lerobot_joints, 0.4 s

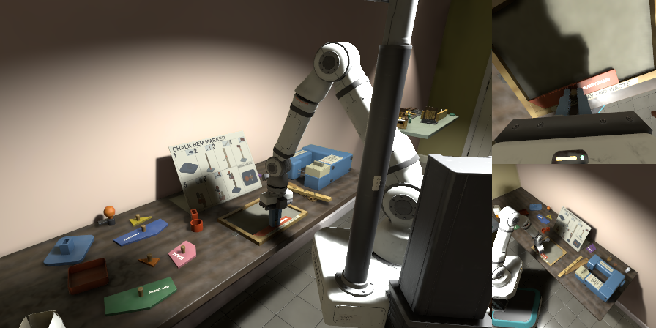R joints -56 30 129 0 19 22, 288 333 31, 1 1 -100, 55 -83 -1, 13. Torso joints 549. Base. Camera -663 365 618, 93 7 -36, 8 -100 1
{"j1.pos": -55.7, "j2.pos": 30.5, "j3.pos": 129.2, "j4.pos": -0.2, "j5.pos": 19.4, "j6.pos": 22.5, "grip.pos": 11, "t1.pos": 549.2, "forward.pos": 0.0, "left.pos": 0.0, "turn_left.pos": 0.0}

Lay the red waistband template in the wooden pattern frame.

{"j1.pos": -55.7, "j2.pos": 30.6, "j3.pos": 129.2, "j4.pos": -0.2, "j5.pos": 19.3, "j6.pos": 22.5, "grip.pos": 27, "t1.pos": 549.1, "forward.pos": 0.0, "left.pos": 0.0, "turn_left.pos": 0.0}
